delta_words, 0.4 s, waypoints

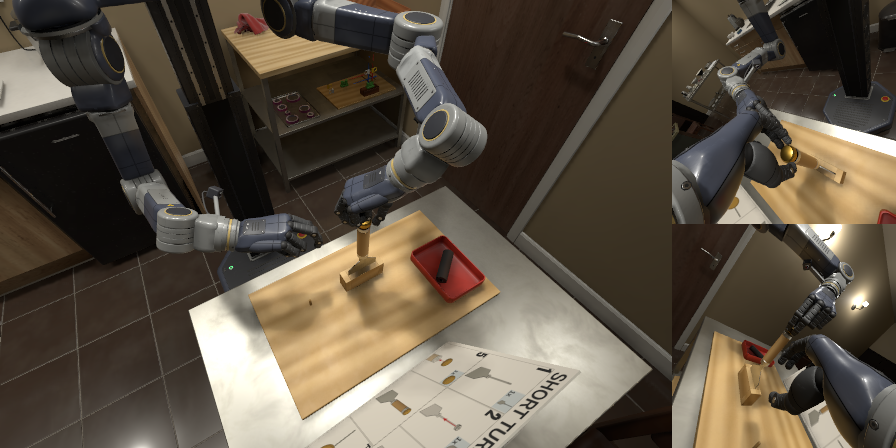R -86 546 380, 57 82 5, 82 -57 7, 44, tips 15 17 125, 24 76 126, 6 76 126, -10 40 66, -21 39 60. L 37 482 396, 0 100 0, 99 0 -13, 28, tips 14 -26 124, 24 -68 125, 7 -69 125, -10 -43 56, -22 -42 51. Base. Camera 1521, -3 78 62, 100 4 0

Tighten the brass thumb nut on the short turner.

R right 1 away 1 open 1t500500500i500500500r500500500l501500499 L right 1 away 1 ccw 47 open 9t501505500i500495500m500495500r500502508l501502507 B500500500
